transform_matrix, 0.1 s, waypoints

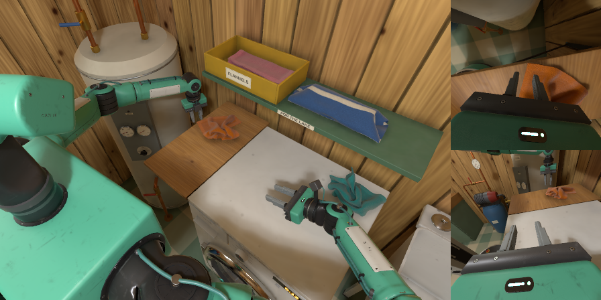R 501 -240 173, 11 94 -31, 99 -12 -1, 40. L 761 298 50, 1 0 -100, 87 -49 1, 30. Base. Camera 52 -377 899, 54 39 -75, 56 -83 -3
right matrix: 0.045 0.993 0.107 0.501 0.312 -0.116 0.943 -0.240 0.949 -0.009 -0.315 0.173; gripper: 0.040
left matrix: 0.485 0.874 0.012 0.761 0.874 -0.485 -0.001 0.298 0.004 0.011 -1.000 0.050; gripper: 0.030
base: 0.000 0.000 0.000

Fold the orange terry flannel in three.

right matrix: 0.045 0.993 0.107 0.501 0.311 -0.116 0.943 -0.241 0.949 -0.009 -0.315 0.173
left matrix: 0.513 0.856 0.056 0.773 0.858 -0.512 -0.034 0.297 -0.001 0.065 -0.998 0.031
